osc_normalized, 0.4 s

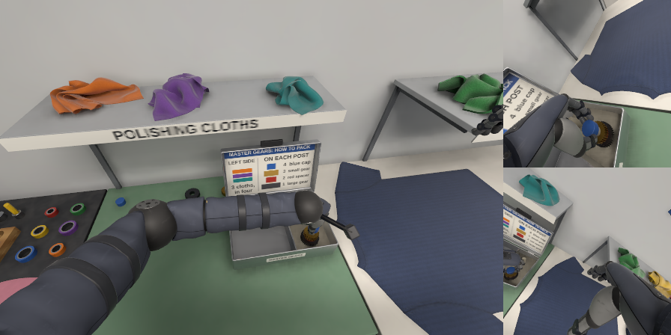R 428 -435 448, 0 0 -100, 100 0 0, 96, tips 15 -12 123, 21 106 124, 4 106 125, -13 107 122, -28 104 102. L 497 -190 100, 0 0 -100, -81 59 0, 24, tips 15 -27 124, 24 -65 125, 6 -67 125, -10 -43 56, -22 -42 50. Head 0 43. Camera 133 0 679, 73 0 -68, 0 -100 0

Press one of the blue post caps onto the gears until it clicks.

[0.000, 0.000, 0.000, 0.000, 0.000, 0.000, -1.00, 0.000, 0.000, 0.000, 0.000, 0.000, 0.000, 0.000, 0.000, 0.000, 0.000, 0.000, 0.000, 0.000, 0.000, 0.000, 0.000, 0.005, -0.018, 0.000, 0.000, 0.000, 0.82, -0.009, 0.013, 0.007, 0.000, -0.008, 0.001, 0.001, -0.008, 0.002, 0.000, 0.000, 0.000, 0.000, 0.000, 0.000, 0.000, 0.000]
